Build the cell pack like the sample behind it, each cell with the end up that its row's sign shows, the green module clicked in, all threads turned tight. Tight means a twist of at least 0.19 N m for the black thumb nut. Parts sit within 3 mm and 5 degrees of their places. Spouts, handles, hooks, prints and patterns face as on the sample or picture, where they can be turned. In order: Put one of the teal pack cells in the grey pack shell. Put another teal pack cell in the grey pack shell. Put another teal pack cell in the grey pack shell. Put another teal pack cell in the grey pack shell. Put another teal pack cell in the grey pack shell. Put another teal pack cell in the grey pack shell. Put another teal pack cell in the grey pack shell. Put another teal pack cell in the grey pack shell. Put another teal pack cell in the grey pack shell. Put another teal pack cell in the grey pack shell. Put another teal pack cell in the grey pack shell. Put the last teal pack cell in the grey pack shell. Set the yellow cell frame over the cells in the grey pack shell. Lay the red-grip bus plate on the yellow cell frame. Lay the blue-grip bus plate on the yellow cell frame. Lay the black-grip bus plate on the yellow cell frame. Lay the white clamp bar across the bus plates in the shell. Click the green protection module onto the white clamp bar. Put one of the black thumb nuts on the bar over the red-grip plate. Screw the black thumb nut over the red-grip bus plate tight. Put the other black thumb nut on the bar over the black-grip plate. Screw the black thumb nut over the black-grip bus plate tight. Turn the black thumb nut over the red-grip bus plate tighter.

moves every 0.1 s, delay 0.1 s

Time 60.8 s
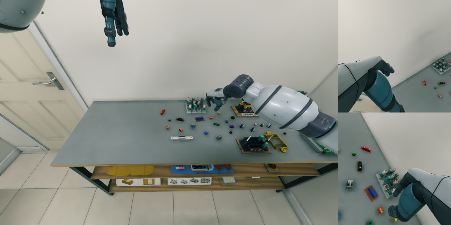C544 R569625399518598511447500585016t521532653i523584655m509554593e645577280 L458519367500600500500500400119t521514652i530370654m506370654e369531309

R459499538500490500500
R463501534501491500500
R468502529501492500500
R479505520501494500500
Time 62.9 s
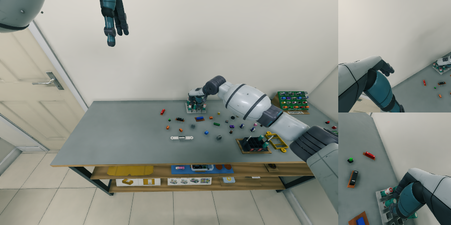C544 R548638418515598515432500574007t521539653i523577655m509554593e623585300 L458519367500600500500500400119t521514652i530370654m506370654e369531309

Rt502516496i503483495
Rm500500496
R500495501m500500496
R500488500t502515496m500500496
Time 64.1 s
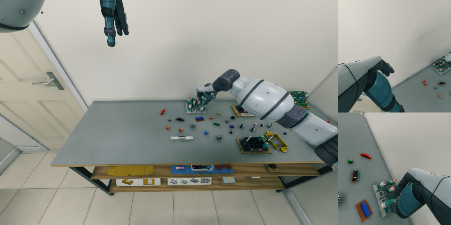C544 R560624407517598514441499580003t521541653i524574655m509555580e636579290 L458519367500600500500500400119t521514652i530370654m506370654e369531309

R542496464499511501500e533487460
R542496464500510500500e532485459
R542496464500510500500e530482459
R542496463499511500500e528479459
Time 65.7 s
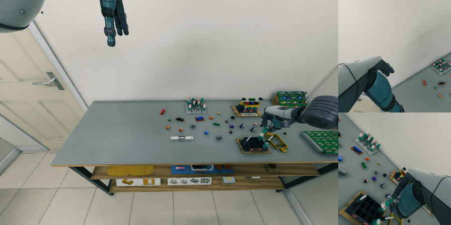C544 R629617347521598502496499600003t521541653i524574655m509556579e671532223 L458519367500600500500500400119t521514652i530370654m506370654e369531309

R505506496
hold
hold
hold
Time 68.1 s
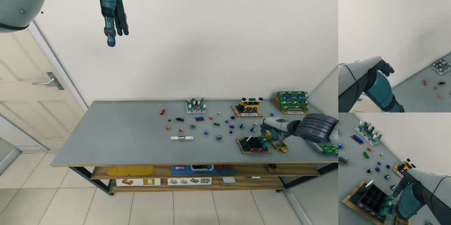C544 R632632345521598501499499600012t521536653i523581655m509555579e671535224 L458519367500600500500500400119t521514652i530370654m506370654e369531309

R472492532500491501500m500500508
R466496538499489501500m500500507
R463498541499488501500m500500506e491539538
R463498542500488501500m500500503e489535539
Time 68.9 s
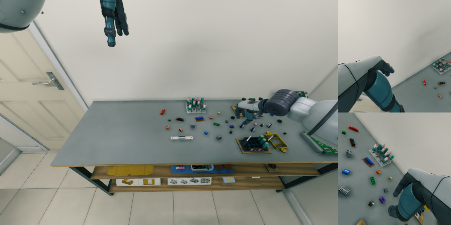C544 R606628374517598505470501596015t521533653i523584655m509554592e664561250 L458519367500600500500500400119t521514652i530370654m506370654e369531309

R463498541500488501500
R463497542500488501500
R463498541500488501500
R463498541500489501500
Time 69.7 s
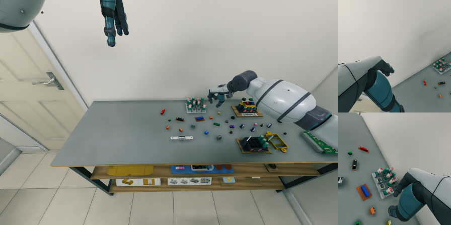C544 R575626409511599507440500580015t521533653i523584655m509554592e641576287 L458519367500600500500500400119t521514652i530370654m506370654e369531309

R481504521501494500500
R490507511501497500500
R497506504
hold
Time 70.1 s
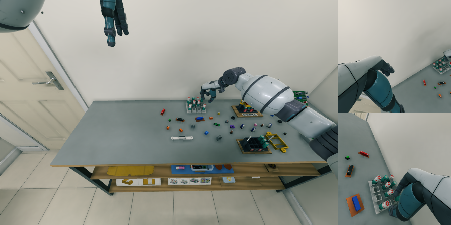C544 R566627419509599508433500574015t521533653i523584655m509554592e632578296 L458519367500600500500500400119t521514652i530370654m506370654e370531309

hold
hold
R500505499
R500511499
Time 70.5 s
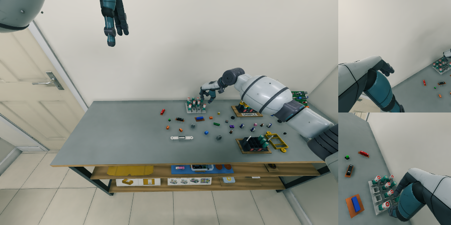C544 R566628419509599509433500574015t521533653i523584655m509554592e631578297 L458519367500600500500500400119t521514652i530370654m506370654e369531309

R501519499
R501521499t500501500i500499500
R500519500t501504500i501495500
R499514500t500508500i501492500
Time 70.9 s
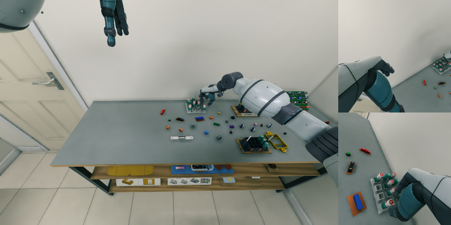C544 R566634419509599508433500574015t521533653i523584655m509554592e630581296 L458519367500600500500500400119t521514652i530370654m506370654e369531309

R499508500499500500500t500510500i501490500
R500503500t500503499i500497499
Rt500498500i500501500
Rt501504499i501494498m500500499
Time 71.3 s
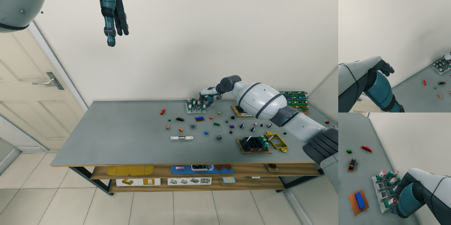C544 R566638419509599508433500574005t521540653i524576655m509554592e630583296 L458519367500600500500500400119t521514652i530370654m506370654e369531309

Rt501511498i502488497m500500496
Rt502516496i503483495
R500499500m500500496
R500494500m500500496
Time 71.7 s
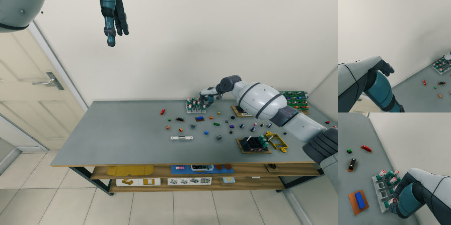C544 R566638419509599508433500574003t521541653i524574654m509554589e629583296 L458519367500600500500500400119t521514652i530370654m506370654e369531309

R500487500t502515495m500500496
R503478498500501500500m500500496e507488499
R506473493500502500500m500500496
R515475484500505500500
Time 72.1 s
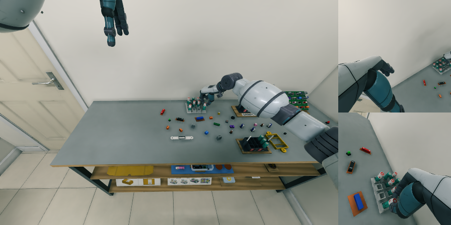C544 R566634418509599508433500574003t521541653i525574654m509554585e631580296 L458519367500600500500500400119t521514652i530370654m506370654e369531309

R524484474500508500500t502514496m500500496
R532491465500511500500
R536493460500512501500
R538494458499512501500m500501498
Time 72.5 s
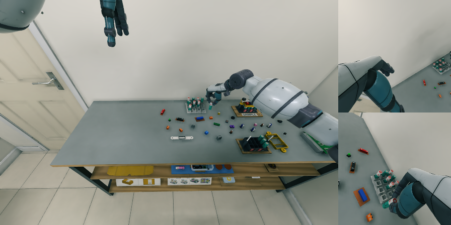C544 R575626409510599507441500581003t521541653i525574654m509554580e641576286 L458519367500600500500500400119t521514652i530370654m506370654e369531309

R538494458499513500500e533481457
R536494458499513500500e531478457
R536494458499513500500
R537495458499513500500
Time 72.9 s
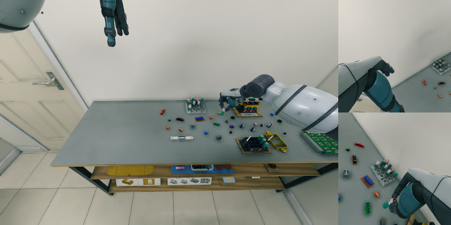C544 R590623391511599505457500590003t521541653i525574654m509555579e655569268 L458519367500600500500500400119t521514652i530370654m506370654e369531309

R538494459500513500500
R538494459499512500500
R537495458499512500500
R537494459499513501500
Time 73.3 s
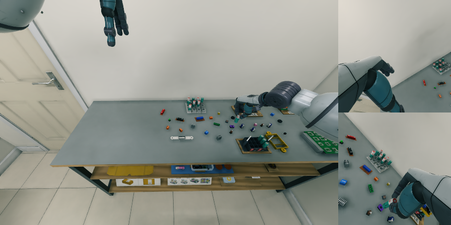C544 R606621373512599503475500597003t521541653i525574654m509555578e665558248 L458519367500600500500500400119t521514652i530370654m506370654e369531309

R537494459499513500500
R534495463499512500500
R528498468500510500500
R519502479500506500500
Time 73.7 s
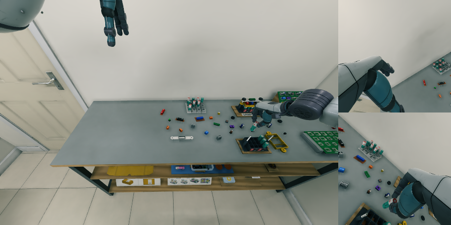C544 R621618356512599501493500600003t521541653i525574654m509555578e670542231 L458519367500600500500500400119t521514652i530370654m506370654e369531309

R510506488499503500500
R504506496
hold
hold
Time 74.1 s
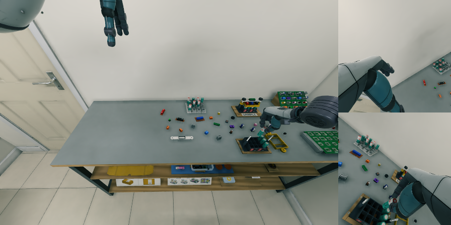C544 R626620350511599500499500600003t521541653i525574654m509555578e671535225 L458519367500600500500500400119t521514652i530370654m506370654e369531309

hold
R500505499501500500500
R501512498
R501521498
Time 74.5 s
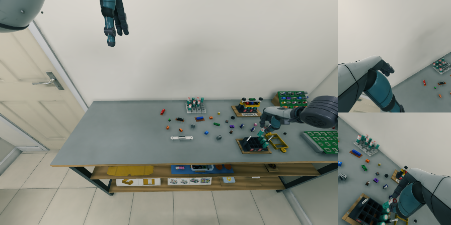C544 R626621350511599500499500600003t521541653i525574654m509555578e671535225 L458519367500600500500500400119t521514652i530370654m506370654e369531309

R500526500
R500530500
R500529500t502511497i501489497
R500522500501500499500t501504499i500496499
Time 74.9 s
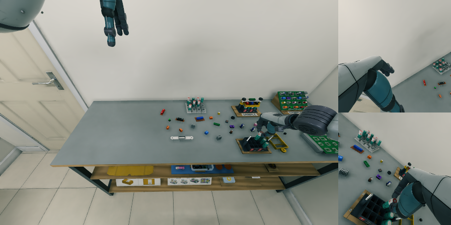C544 R626631350511599500499500600003t521541653i525574654m509555578e671539226 L458519367500600500500500400119t521514652i530370654m506370654e369531309

R500516500t500499500i500501500
R500508500
Rt500499500
Rt500499500i500501500
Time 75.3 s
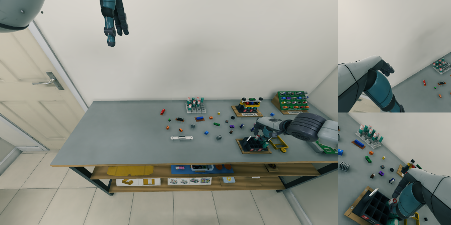C544 R626638350512599501499499600006t521540653i524576655m509555578e671542228 L458519367500600500500500400119t521514652i530370654m506370654e369531309

Rt500497500i500503500
Rt500496500i500504500
Rt500497500m500500502
R500499500i499502500m500499507
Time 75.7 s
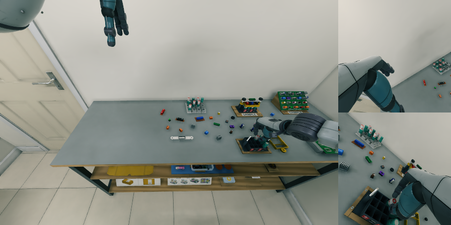C544 R626638350512599501499499600009t521537653i524578655m509555578e671542228 L458519367500600500500500400119t521514652i530370654m506370654e369531309

R500495500i499501500m500498509
R499489501t501498500i499502500m500498509
R495482507500499500500t500497500i499504500m500500507
R489479514500497500500i499503500m500502504
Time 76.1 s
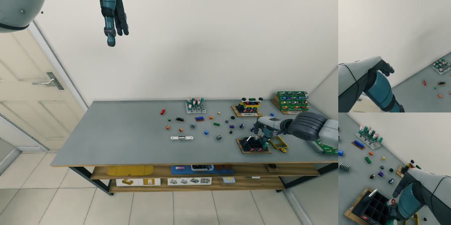C544 R626636350512599501499499600011t521535653i524581655m509553587e671541228 L458519367500600500500500400119t521514652i530370654m506370654e369531309

R479485524500494500500m500500503
R471493532500491500500m499500502
R465497539500489500500e490534538
R464497541500489500500
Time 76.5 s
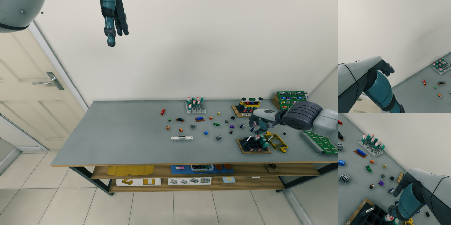C544 R619630359512599502491499600015t521533653i523584655m509554592e670548234 L458519367500600500500500400119t521514652i530370654m506370654e369531309

R463496542500489500500
R463498541500489500500
R463497541501489500500
R463497541501489500500
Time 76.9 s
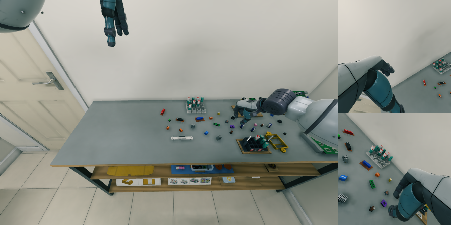C544 R604629376511599503475500597015t521533653i523584655m508554592e663562252 L458519367500600500500500400119t521514652i530370654m506370654e369531309

R463497541500489500500
R463497541500489500500e474517544
R463497541501490500500e472513543
R463497541501490499500
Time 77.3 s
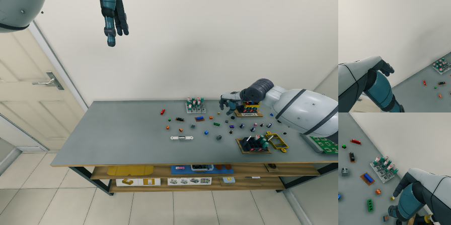C544 R588628393510599505460500591015t521533653i523584655m508554592e653571270 L458519367500600500500500400119t521514652i530370654m506370654e369531309

R463497540501489500500
R463498540500489500500
R464497541500489500500
R464497541501489500500
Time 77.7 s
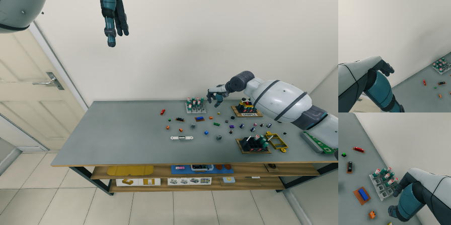C544 R573627411510599506446500584015t521533653i523584655m508554592e640576288 L458519367500600500500500400119t521514652i530370654m506370654e369531309

R467499537501491500500
R472500530501492500500
R482503520501495500500
R491506511501497500500e489499510
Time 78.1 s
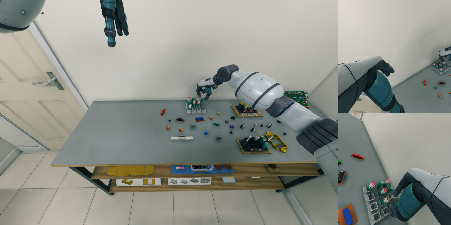C544 R559626426509599507435500576015t521533653i523584655m508554592e624578303 L458519367500600500500500400119t521514652i530370654m506370654e369531309

R497505504
hold
hold
hold
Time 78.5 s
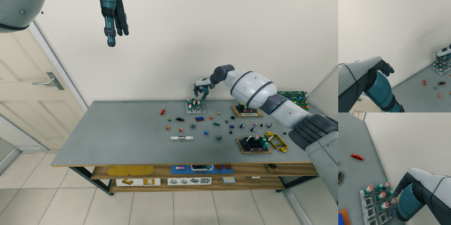C544 R557628429509599508433500574015t521533653i523584655m508554592e621577306 L458519367500600500500500400119t521514652i530370654m506370654e369531309

R500506499
R500512499
R500519498
R500521499t500501500i500499500
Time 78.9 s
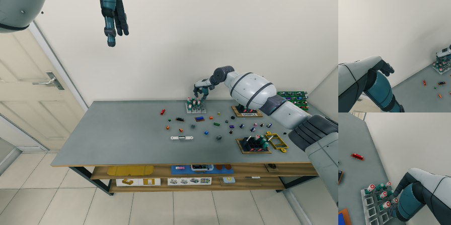C544 R557630429509599508433500574015t521533653i523584655m508554592e621578306 L458519367500600500500500400119t521514652i530370654m506370654e369531309

R500519499500500499500t500504500i500495500
R500514500t500508500i501492500
R500508500t500510500i501490500
Rt500503500i500496499
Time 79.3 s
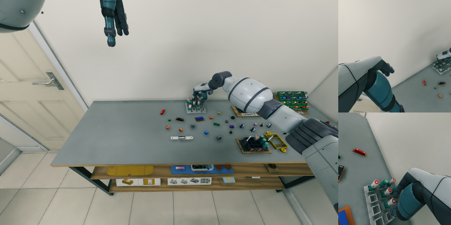C544 R557637428509599508433500574010t521536653i523580655m508554592e620581305 L458519367500600500500500400119t521514652i530370654m506370654e369531309

Rt500498500i500499500
Rt501503499i501494498m500500499
Rt502511497i502489497m501500496
Rt502516496i503484495
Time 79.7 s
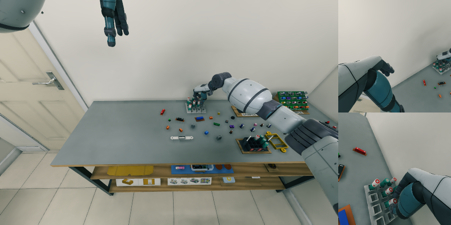C544 R557638428509599508433500574006t521539653i524575655m508554592e620582305 L458519367500600500500500400119t521514652i530370654m506370654e369531309

R500499500m500500496
R500493500m500500496
R500486500m500500496
R502477498m500500496
